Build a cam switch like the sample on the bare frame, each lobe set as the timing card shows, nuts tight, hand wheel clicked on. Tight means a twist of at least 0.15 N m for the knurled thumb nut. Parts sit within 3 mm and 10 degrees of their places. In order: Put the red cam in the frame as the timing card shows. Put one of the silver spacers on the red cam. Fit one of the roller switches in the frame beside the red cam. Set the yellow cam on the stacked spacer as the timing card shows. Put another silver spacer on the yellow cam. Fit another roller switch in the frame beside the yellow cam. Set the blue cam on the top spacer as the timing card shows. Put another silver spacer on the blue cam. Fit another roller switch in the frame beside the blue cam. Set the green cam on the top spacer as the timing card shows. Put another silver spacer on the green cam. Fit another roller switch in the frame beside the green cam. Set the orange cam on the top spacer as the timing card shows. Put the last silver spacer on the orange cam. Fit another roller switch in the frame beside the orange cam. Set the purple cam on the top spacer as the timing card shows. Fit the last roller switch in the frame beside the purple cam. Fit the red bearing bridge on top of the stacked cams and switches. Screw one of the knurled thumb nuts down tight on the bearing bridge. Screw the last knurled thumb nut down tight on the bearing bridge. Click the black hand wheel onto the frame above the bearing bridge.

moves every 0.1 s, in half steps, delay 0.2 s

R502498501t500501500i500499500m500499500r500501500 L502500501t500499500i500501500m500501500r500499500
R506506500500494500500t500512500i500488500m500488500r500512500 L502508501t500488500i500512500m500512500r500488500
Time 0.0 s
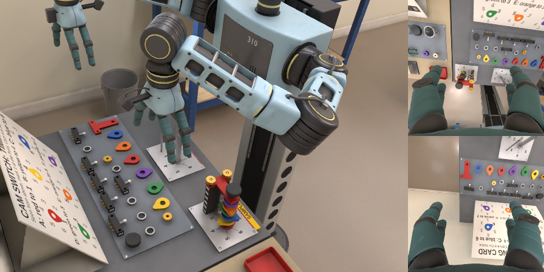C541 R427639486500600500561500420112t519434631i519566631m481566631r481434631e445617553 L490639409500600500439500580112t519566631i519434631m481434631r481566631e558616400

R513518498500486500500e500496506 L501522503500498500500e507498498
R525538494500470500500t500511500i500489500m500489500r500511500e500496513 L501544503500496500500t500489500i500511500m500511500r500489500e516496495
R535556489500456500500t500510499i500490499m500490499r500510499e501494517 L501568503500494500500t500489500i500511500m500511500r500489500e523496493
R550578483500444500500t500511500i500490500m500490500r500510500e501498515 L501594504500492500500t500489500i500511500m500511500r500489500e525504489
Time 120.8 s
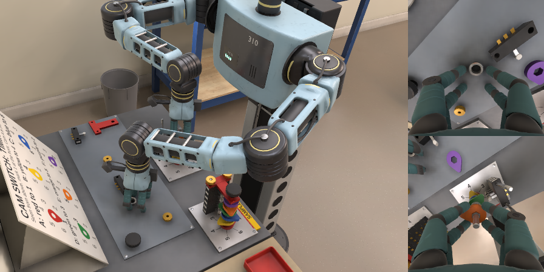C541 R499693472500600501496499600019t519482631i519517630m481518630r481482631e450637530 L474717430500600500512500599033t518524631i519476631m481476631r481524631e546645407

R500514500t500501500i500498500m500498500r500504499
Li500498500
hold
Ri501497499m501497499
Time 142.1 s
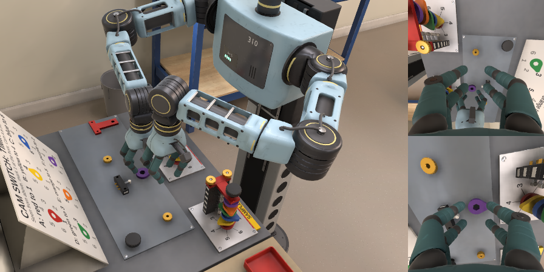C541 R474709458500600500592500540035t519474631i519525631m481526631r481475631e450643530 L492678422499600500417500445028t518522631i519478631m481478632r481522631e564629396

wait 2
R502506501
R502514501
R502522501500498500500
R501526503
R501528503
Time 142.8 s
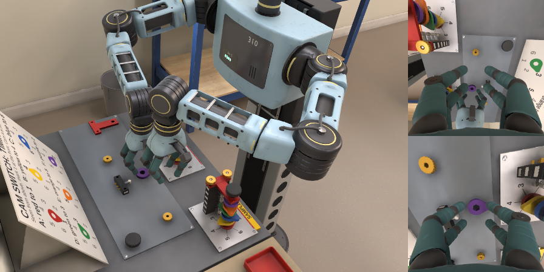C541 R474711458500600500592500540035t519474631i519525631m481526631r481475631e451644530 L492678422499600500417500445028t518522631i519478631m481478632r481522631e564629396

R501530503
R501528503
R501524503
hold
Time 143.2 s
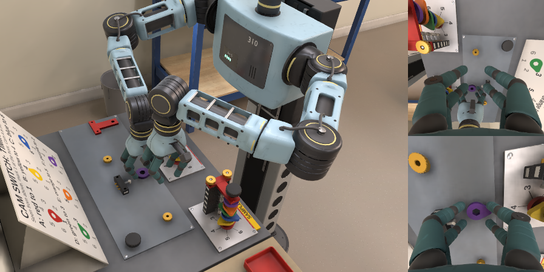C541 R474716458500600500591500541035t519474631i519525631m481526631r481475631e451646530 L492678422499600500417500445028t518522631i519478631m481478632r481522631e564629396

hold
hold
Rt499500500
hold
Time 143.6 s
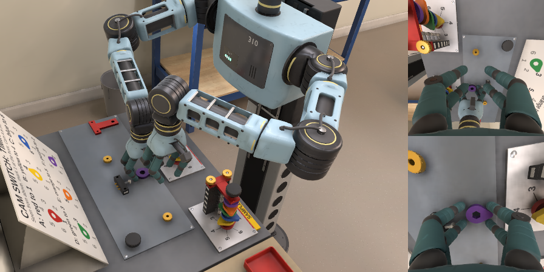C541 R474717458500600500591500541035t518474631i519525631m481525631r481475631e452647530 L492678422499600500417500445028t518522631i519478631m481478632r481522631e564629396

hold
Rt500512500i500488500m500488500r500512500
R502502501
Rt500509500i500491500m500491500r500509500
R501502503t500502499i500496498m500495498r500504498
Rt500502498i500495497m500494497r500504497
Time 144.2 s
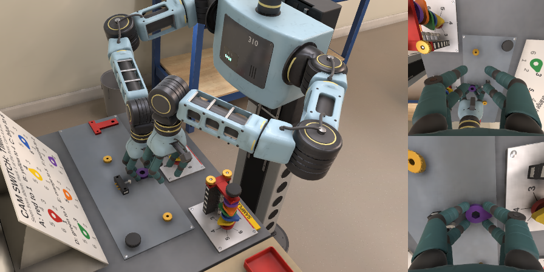C541 R474717458500600500591500541019t518483632i519518632m481519632r481482632e452647529 L492678422499600500417500445028t518522631i519478631m481478632r481522631e564629396

hold
Ri500496499m500495498
R501498503r500504499
R501492503
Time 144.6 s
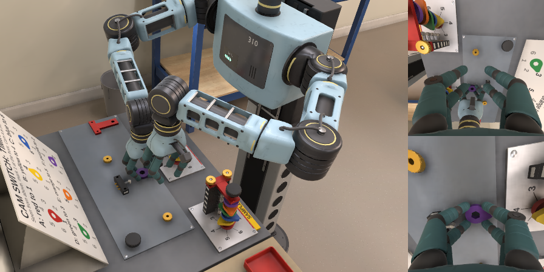C541 R474717458500600500591500541019t519482630i519517630m481518630r481482630e452647529 L492678422499600500417500445028t518522631i519478631m481478632r481522631e564629396

R503482503
R507466504
R510452508500496500500
R517436512500486500500
